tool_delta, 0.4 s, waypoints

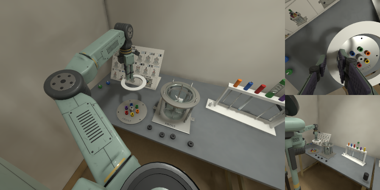R -90 384 567, -1 100 1, 58 1 -81, 25. Base. Head 22 45. Camera 1351, 0 70 71, 100 0 0

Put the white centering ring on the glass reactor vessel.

R564609424499500474475 B500500500
